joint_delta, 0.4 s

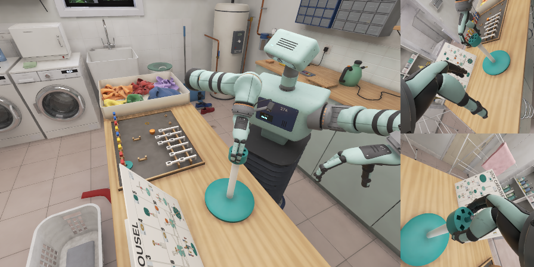R joints 114 39 -64 92 108 -100 89, 523 42 248, 0 0 -100, 93 38 0, 52, tips 13 7 105, 18 72 105, 4 71 105. L joints -55 134 91 74 164 -97 -9, 503 295 308, 1 1 -100, -47 88 0, 81, tips 13 10 103, 18 -89 104, 3 -90 105. Torso joints 200. Base. Camera 935 231 647, -61 -51 -60, -66 75 2

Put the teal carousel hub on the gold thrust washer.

R500500500500500500500517t500492500i500508500m500509500 Lt500500500 B500500500
